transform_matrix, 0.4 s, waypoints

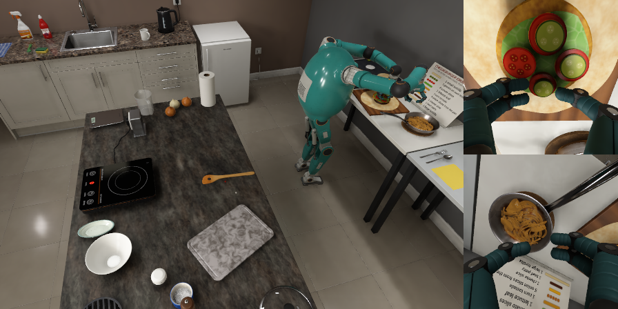R 409 -377 1051, 20 -6 -98, -61 77 -17, 26, tips 0 -22 129, 12 21 131, -12 21 131. L 390 -132 922, 2 1 -100, 100 -8 2, 34, tips 0 28 130, 12 -23 131, -12 -23 130. Base. Camera -1049 -1829 2151, 11 71 -69, 99 -16 0
right matrix: -0.767 -0.610 0.199 0.409 -0.631 0.773 -0.062 -0.377 -0.116 -0.173 -0.978 1.051; gripper: 0.026; thumb: 0.000 -0.022 0.129; index: 0.012 0.021 0.131; middle: -0.012 0.021 0.131
left matrix: 0.078 0.997 0.022 0.390 0.997 -0.079 0.010 -0.132 0.012 0.021 -1.000 0.922; gripper: 0.034; thumb: 0.000 0.028 0.130; index: 0.012 -0.023 0.131; middle: -0.012 -0.023 0.130
base: 0.000 0.000 0.000

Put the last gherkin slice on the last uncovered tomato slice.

right index: 0.012 0.020 0.130
left matrix: 0.078 0.997 0.022 0.390 0.997 -0.079 0.010 -0.131 0.012 0.021 -1.000 0.926; gripper: 0.040; thumb: 0.000 0.030 0.130; index: 0.012 -0.028 0.130; middle: -0.012 -0.028 0.130
